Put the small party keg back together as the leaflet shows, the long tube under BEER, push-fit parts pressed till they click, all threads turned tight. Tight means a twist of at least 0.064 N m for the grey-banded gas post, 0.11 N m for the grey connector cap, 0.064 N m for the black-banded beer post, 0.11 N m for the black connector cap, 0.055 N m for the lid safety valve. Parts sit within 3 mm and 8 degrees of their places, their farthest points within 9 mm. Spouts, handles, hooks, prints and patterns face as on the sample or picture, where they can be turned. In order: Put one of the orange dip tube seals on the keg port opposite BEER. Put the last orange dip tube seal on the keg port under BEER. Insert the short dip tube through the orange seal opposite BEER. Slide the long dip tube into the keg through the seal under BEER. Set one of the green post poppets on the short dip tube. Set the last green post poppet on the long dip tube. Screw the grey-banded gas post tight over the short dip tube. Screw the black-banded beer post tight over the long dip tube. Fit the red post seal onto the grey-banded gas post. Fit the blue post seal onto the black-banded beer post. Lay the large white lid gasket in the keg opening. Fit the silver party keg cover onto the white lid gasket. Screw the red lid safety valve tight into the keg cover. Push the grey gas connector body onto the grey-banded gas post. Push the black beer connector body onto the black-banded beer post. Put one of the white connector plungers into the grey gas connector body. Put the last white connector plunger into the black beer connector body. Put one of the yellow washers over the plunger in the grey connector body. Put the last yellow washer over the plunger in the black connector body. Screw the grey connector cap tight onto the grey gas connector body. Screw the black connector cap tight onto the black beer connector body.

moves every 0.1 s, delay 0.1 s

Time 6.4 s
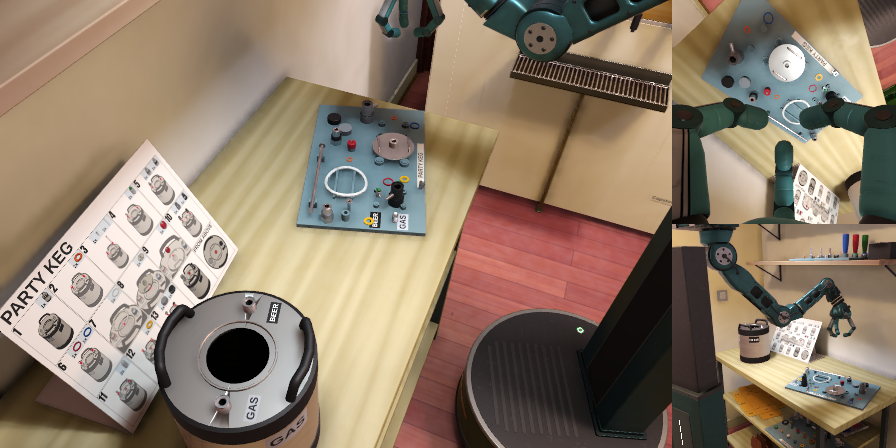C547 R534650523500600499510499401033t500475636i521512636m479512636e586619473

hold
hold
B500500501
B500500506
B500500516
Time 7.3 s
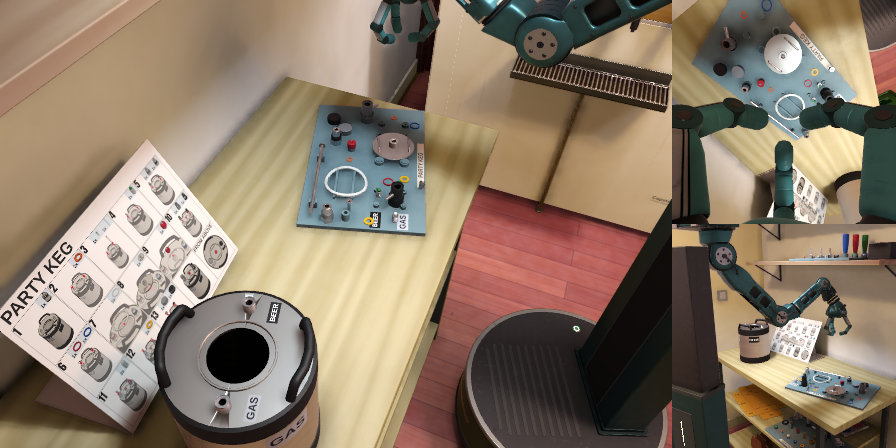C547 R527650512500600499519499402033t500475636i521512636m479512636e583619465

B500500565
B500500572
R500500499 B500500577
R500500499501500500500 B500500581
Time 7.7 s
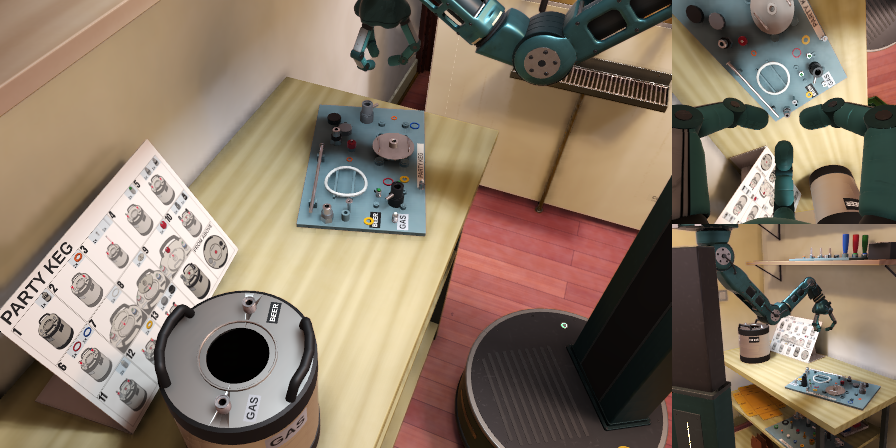C547 R516650487500600499537499407033t500475636i521512636m479512636e579619451

B500500584
B500500585
B500500585
B500500583
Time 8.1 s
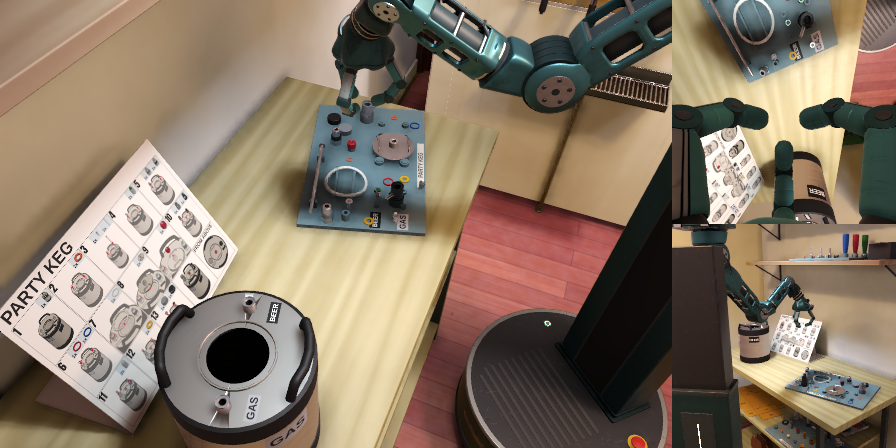C547 R508650452500600500558500419033t500475636i521512636m479512636e579619432

B500500579
B500500575
B500500569
B500500561
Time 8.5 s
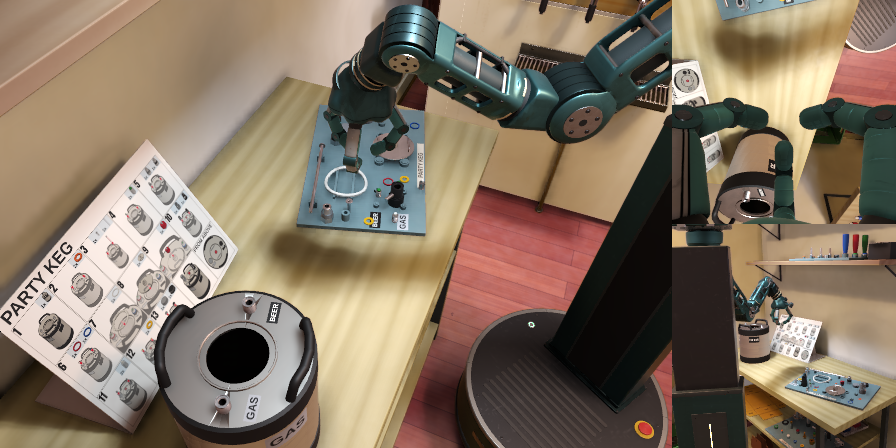C547 R509650419500600500575500433033t500475636i521512636m479512636e582619416

B500500552
R500500501 B500500542
R500500502 B500500532
B500500521
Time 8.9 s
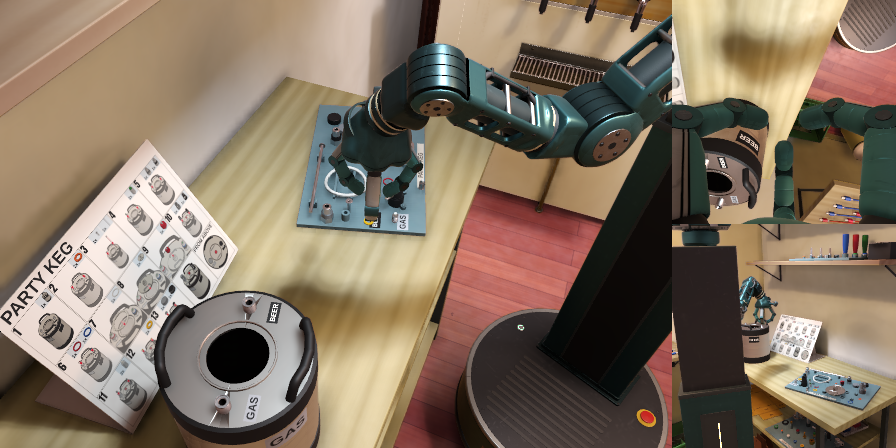C547 R514650399500600500583500445033t500475636i521512636m479512636e586620407

B500500510
R499500501 B506500502
B518500499
R499500500 B534500499
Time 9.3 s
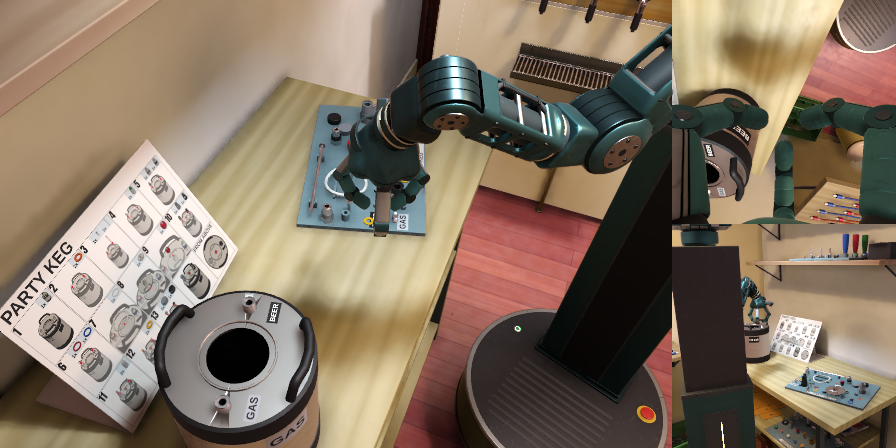C547 R514649395500600500585500447033t500475636i521512636m479512636e585620404

B547500500
B557500500
B562500500
B563500500
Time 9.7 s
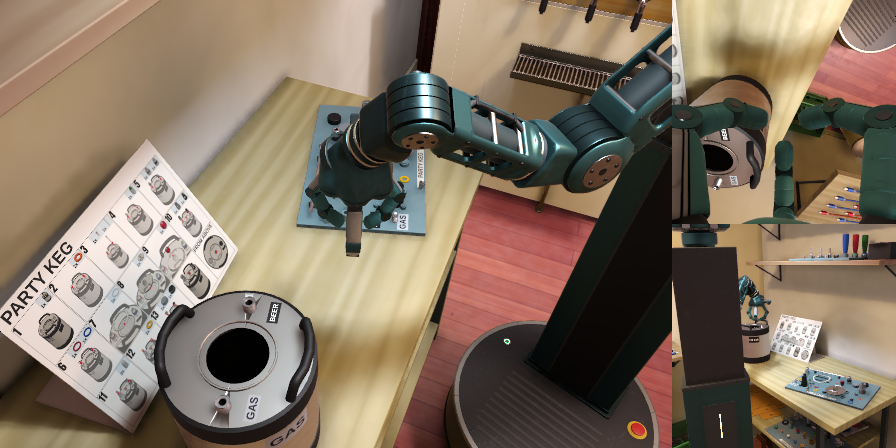C547 R501649380500600500585500447033t500475636i521512636m479512636e570620388

B560500500
B552500500
B540500500
B526500500
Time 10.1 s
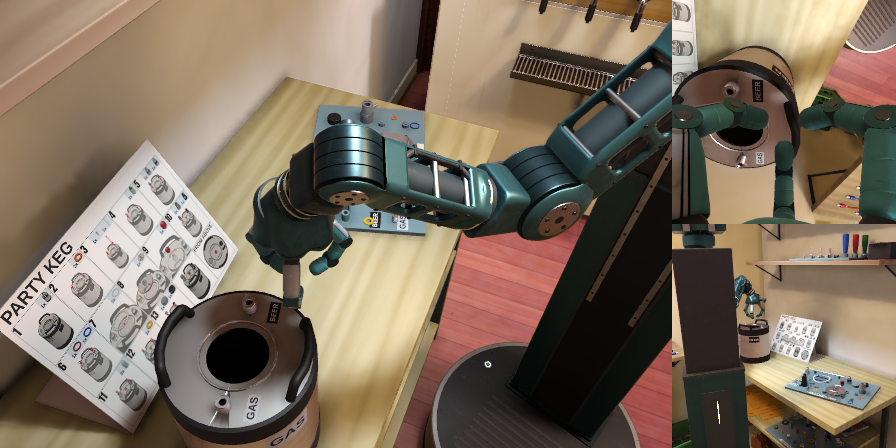C547 R485650363500600500585500447033t500475636i521512636m479512636e556620372

hold
B502500495
B499500486
B501500475
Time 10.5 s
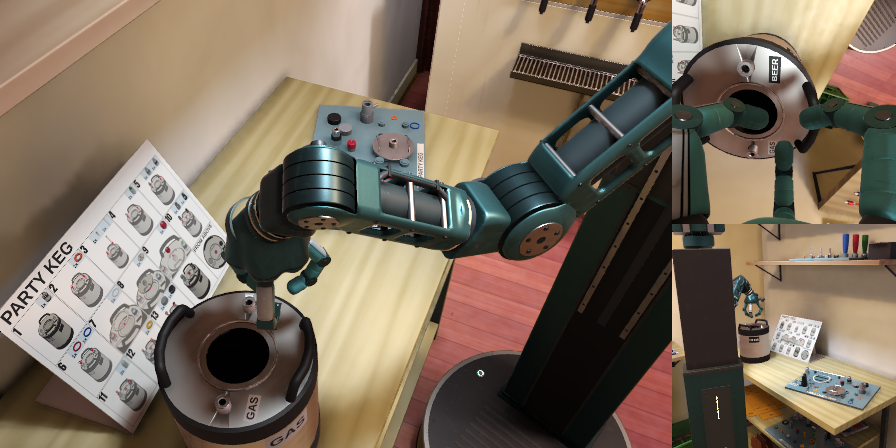C547 R481650360500600500584500446033t500475636i521512636m479512636e553620371

B503500465
R496502498 B504500455
R497502499 B505500446
B505500439
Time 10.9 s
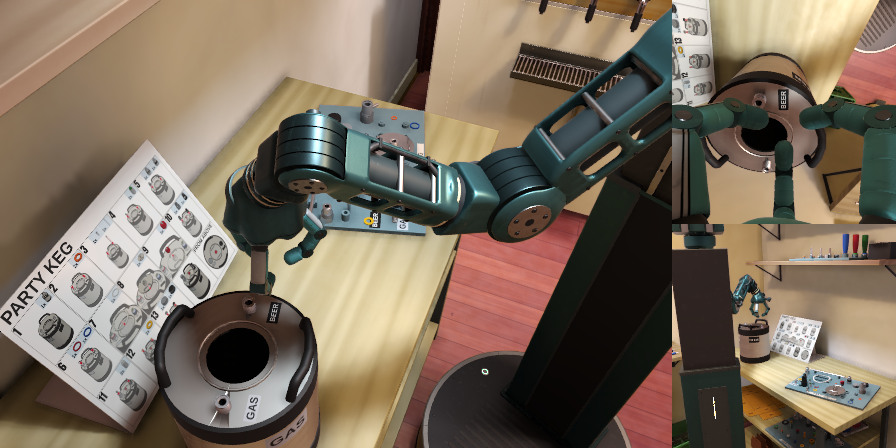C547 R477650375500600500578500438033t500475636i521512636m479512636e549619378

B506500433
B506500427
R500499501 B506500421
R499500500 B507500417
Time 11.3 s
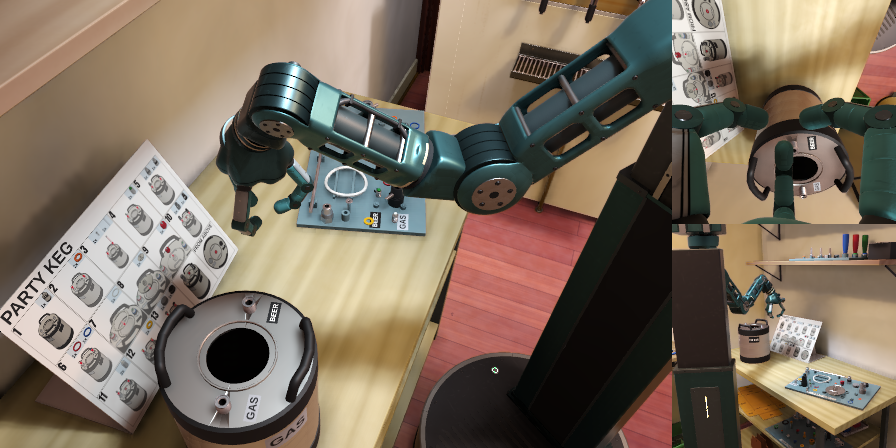C547 R473649403500600500565500424033t500475636i521512636m479512636e544620392

B507499415
B507499413
B507499413
B507499415
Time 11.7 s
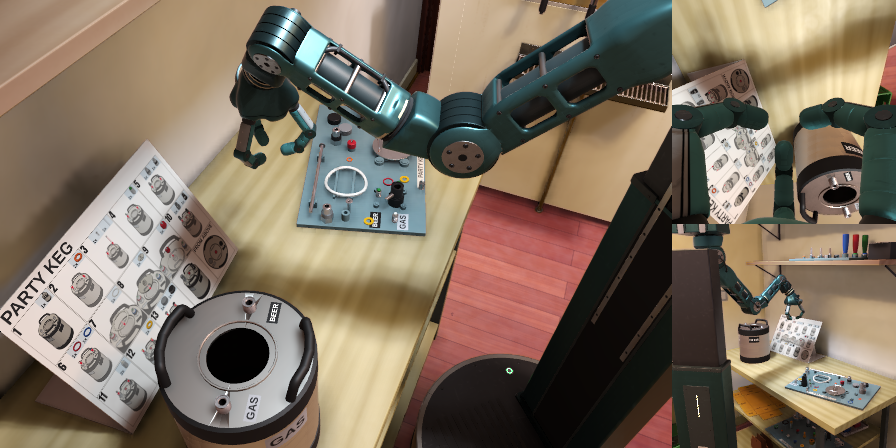C547 R474650437500600500544500410033t500475636i521512636m479512636e541620410

B507499417
B506500421
B506500425
B506500431
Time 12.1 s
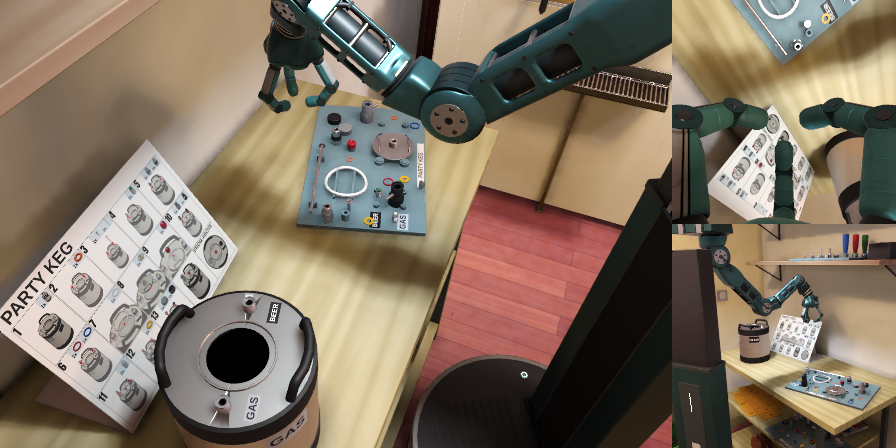C547 R484649468500600500522500403033t500475636i521512636m479512636e542620426

B506500437
B505500445
B503500454
R499500499 B503500464
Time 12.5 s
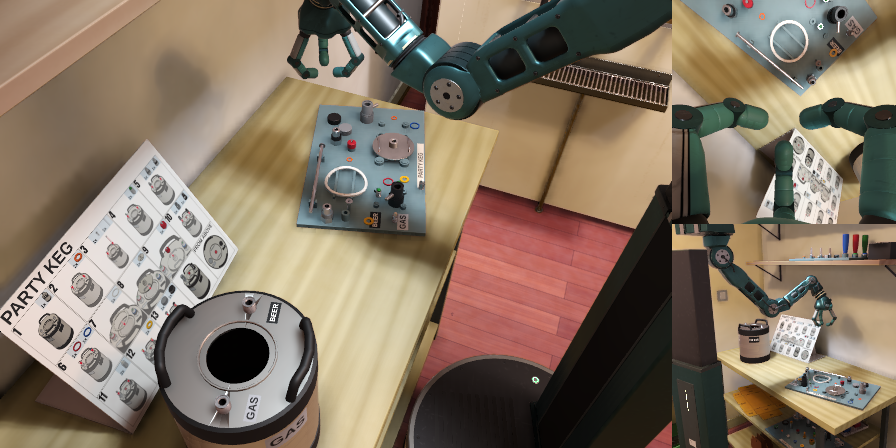C547 R496650490500600500505500400033t500475636i521512636m479512636e546620438

B502500473
B502500483
R499500498
hold
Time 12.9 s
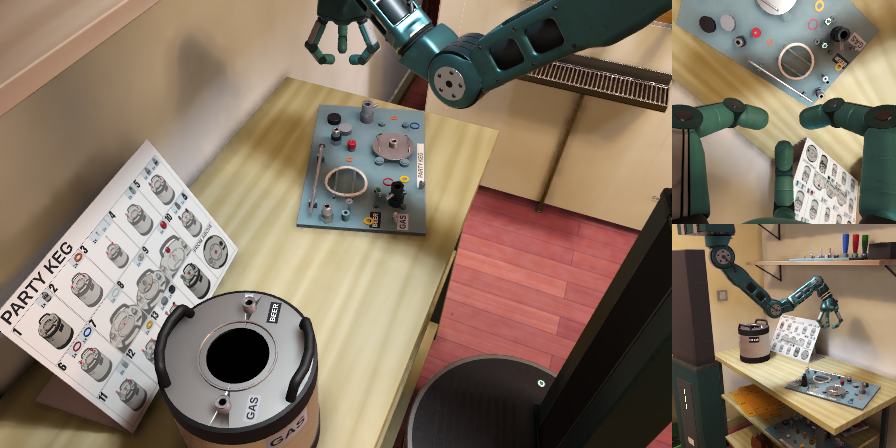C547 R501650498500600500498500400033t500475636i521512636m479512636e547619441

hold
hold
hold
hold
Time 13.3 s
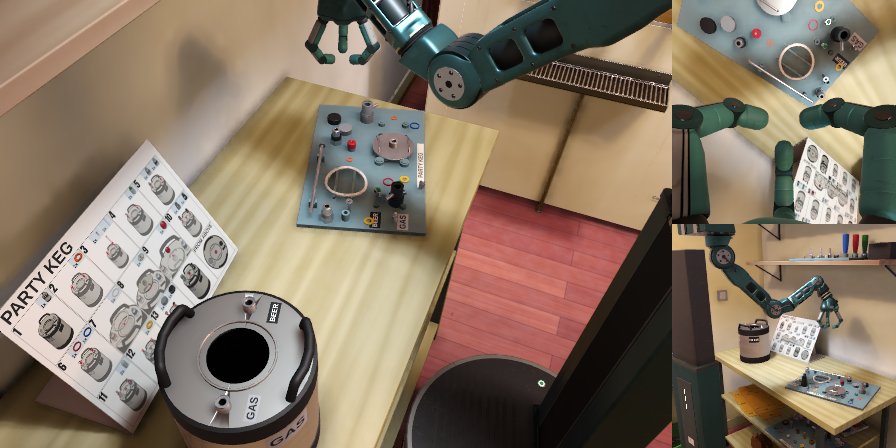C547 R501650497500600500498500400033t500475636i521512636m479512636e547620441

R502495507t500503500i498499500m502499500
R505491515500501500500t500503499i497498498m503498498
R511496529t500507497i491495495m509495495
R517507541500502500500t500501500i498499499m502499499
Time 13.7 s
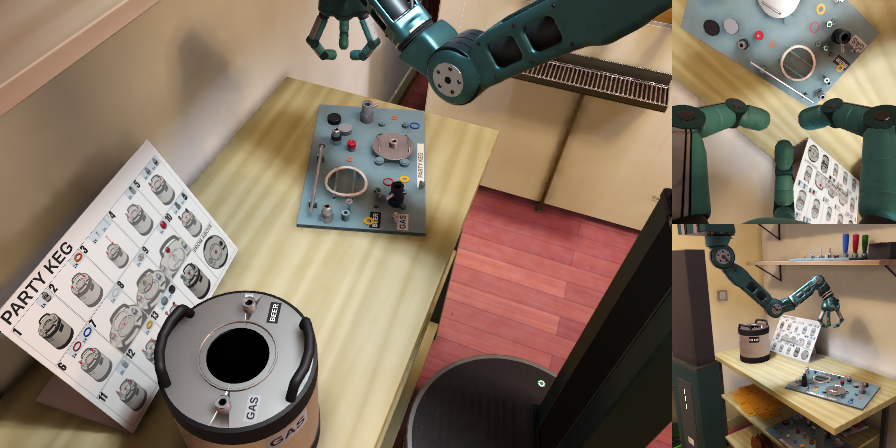C547 R502647501500600500498500400027t500478636i519511635m481511635e547617445

R522513549500502500500t500504498i494497497m506497497
R526515552500502500500t500498502i503502503m497502503
R529515552500502500500
R530515550500503500500
